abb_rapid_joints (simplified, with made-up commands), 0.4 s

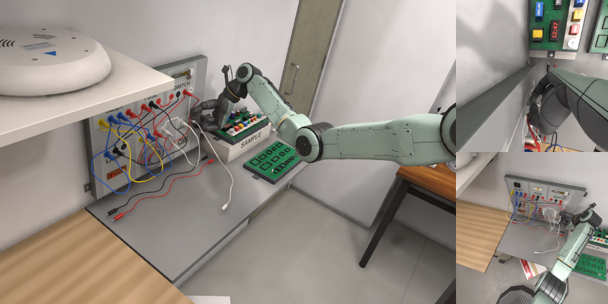R joints -17 49 56 30 -89 108, 758 373 176, 2 94 -34, 12 -34 -93, 0, tips 18 44 128, 25 67 132, 8 54 76, -13 52 67. Torso joints 732. Base. Camera -302 610 790, 78 -29 -55, -26 -96 13
MoveAbsJ [-17.3,49.2,56.3,29.8,-89.2,108.0], v10, fine, tool0;
g_MoveTo 0.0;
Set_thumb [17.6,43.8,127.8];
Set_index [24.9,66.7,132.2];
Set_middle [8.1,54.0,75.6];
Set_ring [-13.5,52.0,67.2];
Set_torso [731.9];
Set_base [0.0,0.0,0.0];

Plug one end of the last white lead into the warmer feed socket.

MoveAbsJ [-14.2,47.6,61.7,30.9,-93.9,107.4], v100, fine, tool0;
g_MoveTo 6.1;
Set_thumb [22.4,36.9,129.1];
Set_index [23.4,75.8,130.3];
Set_middle [8.1,52.3,83.9];
Set_ring [-13.4,49.0,76.9];
